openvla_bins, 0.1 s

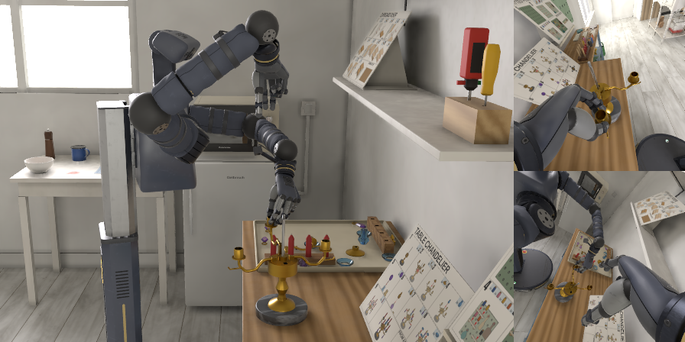R 18 -151 1407, -1 96 26, 22 -25 94, 96, tips 15 -12 123, 24 106 124, 6 107 125, -10 40 66, -21 39 60. L 45 141 1713, -37 92 13, -39 -28 88, 20, tips 15 -29 124, 24 -63 126, 6 -64 125, -10 -43 56, -22 -42 51. Base. Camera 829, 1 -96 -26

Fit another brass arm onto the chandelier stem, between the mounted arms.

128 128 128 128 128 128 255 128 128 128 128 128 128 128 128 128 128 128 128 128 128 128 128 129 128 128 128 128 12 128 128 128 128 128 128 128 128 128 128 128 128 128 128 128 128 128 128
